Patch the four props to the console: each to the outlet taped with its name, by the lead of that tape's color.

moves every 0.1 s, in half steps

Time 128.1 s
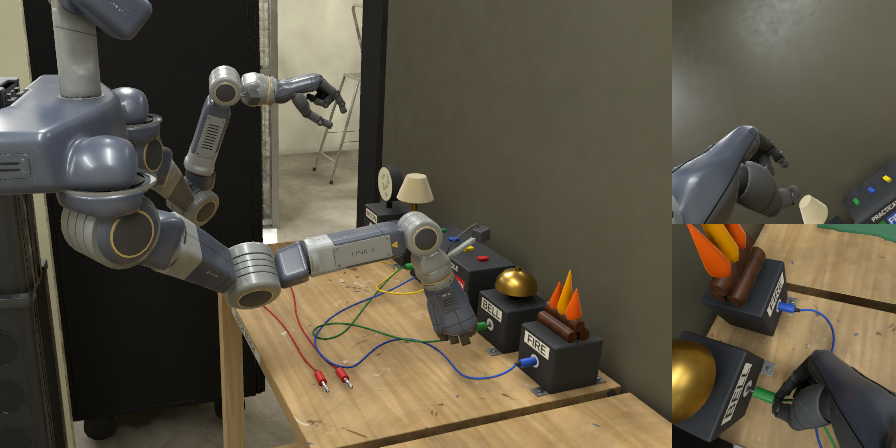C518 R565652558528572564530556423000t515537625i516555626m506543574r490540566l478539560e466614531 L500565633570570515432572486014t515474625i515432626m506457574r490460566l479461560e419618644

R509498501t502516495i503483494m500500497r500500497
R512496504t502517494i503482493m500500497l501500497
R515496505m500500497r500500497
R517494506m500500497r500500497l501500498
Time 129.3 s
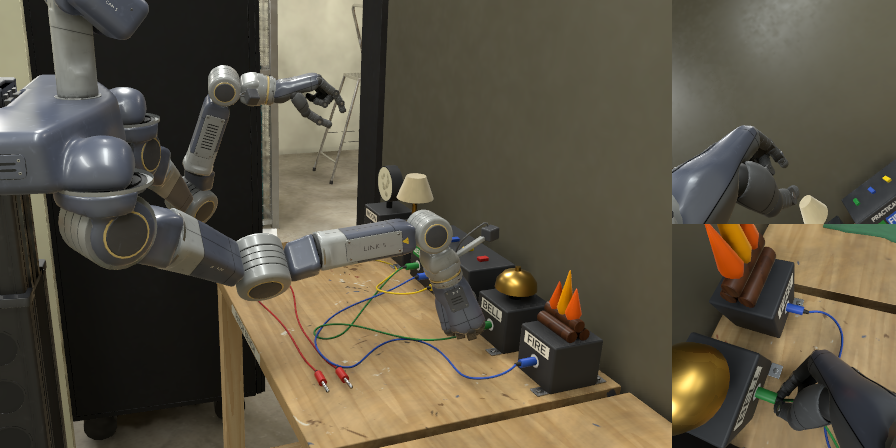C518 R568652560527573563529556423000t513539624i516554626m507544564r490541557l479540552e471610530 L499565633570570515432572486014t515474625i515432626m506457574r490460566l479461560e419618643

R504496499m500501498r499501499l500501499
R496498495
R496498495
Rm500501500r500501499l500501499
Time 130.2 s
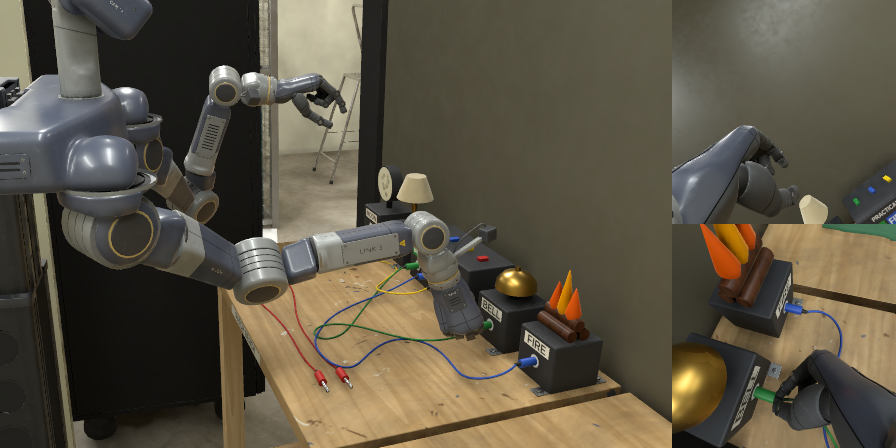C518 R568652560528572564530556423000t515538625i518554626m507545563r490543556l478542551e469612530 L500565633570570515432572486014t515474625i515432626m506457574r490460566l479461560e419618644

R499496496t502515495i502483494
Rt502516494i502482493
hold
hold
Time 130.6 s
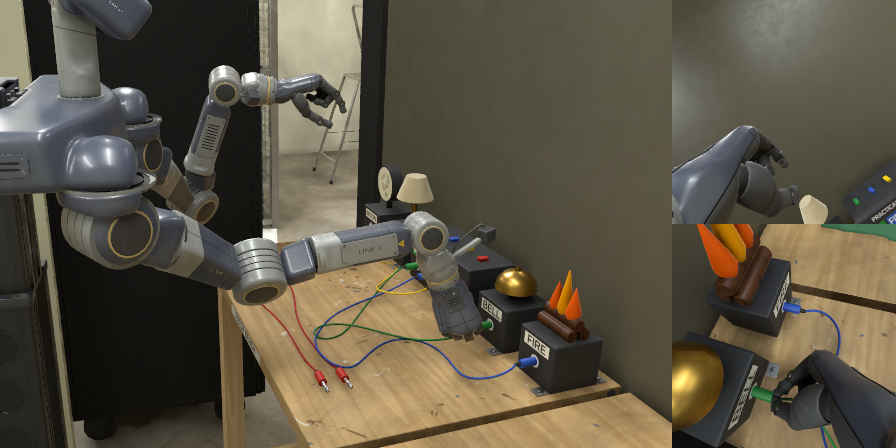C518 R567652559528572563529556423000t517538625i522553626m507545563r490543556l478542551e468612530 L500565633570570515432572486014t515474625i515432626m506457574r490460566l479461560e419618644

hold
R504492499t499515495i496485494m500499501r500500501l500500501
Rt499505497i496495497m500499505r500500503l501498504 L500502494
R500492496t499493499i496508499m500500506r500496506l501498506 L499512481497500503500
Rt501488500i498514499m500498508r500496506l501498507 L499526464492500507500
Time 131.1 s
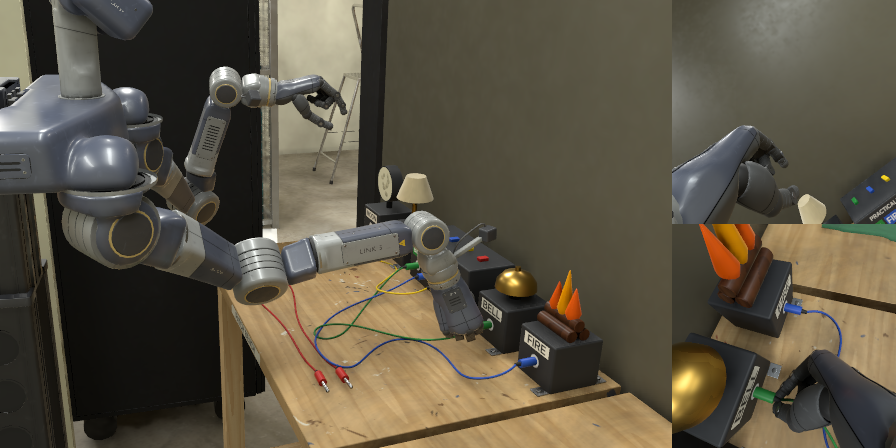C518 R567652559528572564530556423000t514537624i518554626m507544567r490542559l478540554e468612530 L500566632569570515431571485014t515474625i515432626m506457574r490460566l479461560e420618643

R495494493t501488500i498515499m500499507r500498506 L499542442487500511500e511510489
R494496496t500492500i497510500r500500504l500499503 L499554427484500515500e516514485
R492494497t500498500i499503500r500501503 L501562420483502516500e522518478
R487486494e493496509 L502566419481502518500e525520475
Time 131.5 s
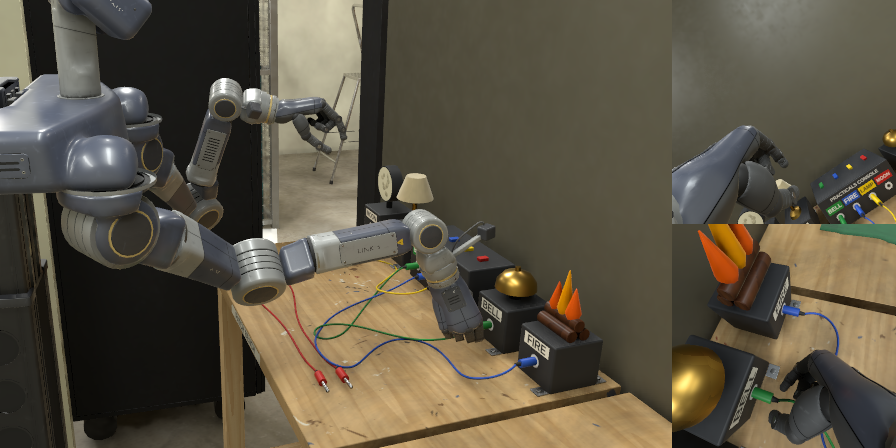C518 R567650559528572564530556423016t515525624i515568625m507543574r490540565l478539559e468613531 L500578618562578506425562478014t515474625i515432626m506457574r490460566l479461560e423621640

R477466490 L502566419481500518500e526520473
R468444485497498499500 L501566420481500518500e526522468
R465436471491492493500 L500566418481502518500e525524466
R468432457484486487500 L500564418481502518500e522524463
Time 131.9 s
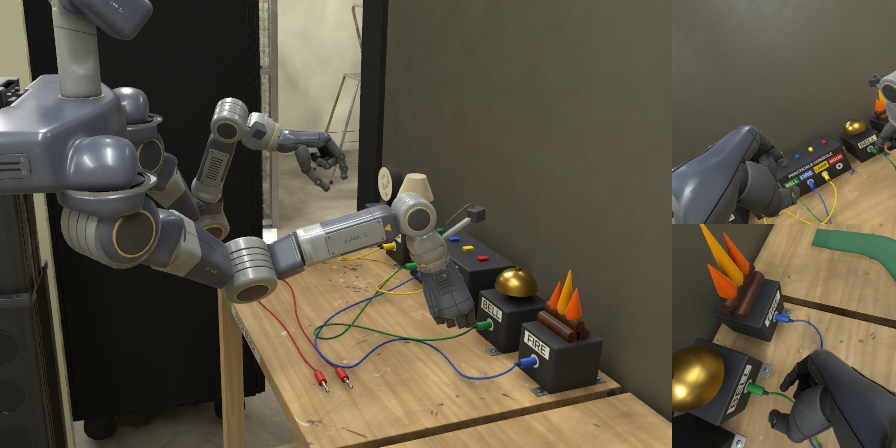C518 R561640555529573562533553422015t515526624i515568625m507543574r490540566l478539559e463614534 L500593600551586494417547471014t515474625i515432626m506457574r490460566l479461560e428626633

R473438448480482482500 L502564418483502517500e519526460
R477444447477478481500 L502566418483502517500e513528458
R478446444475478480500 L502568419481500516500e506530457
R480446445475478480500 L502568419481500516500
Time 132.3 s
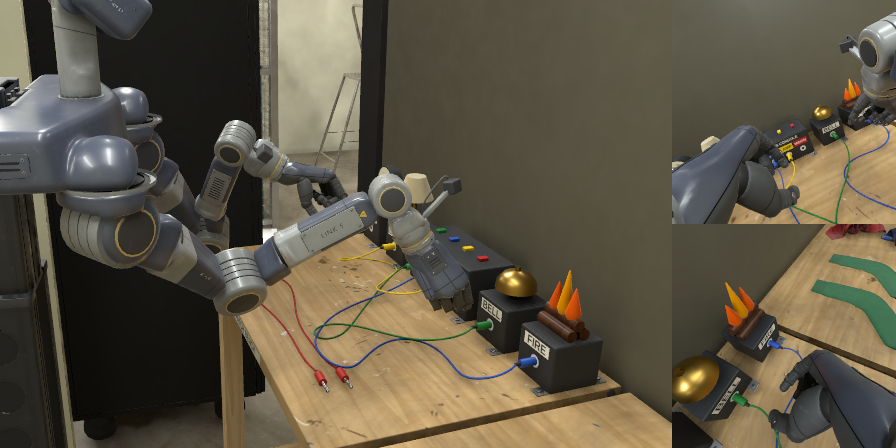C518 R556628544530579554551534421015t515526624i515568625m507543574r490540566l478539559e459619532 L500608582540590481412532466014t515474625i515432626m506457574r490460566l479461560e431632624

R480446445475478480500 L502568419483502516500
R480446444477480479500 L501566420484502515500
R478446444477480479500 L501566420484502515500
R479446446477478479500 L500568418484502513500e488522464
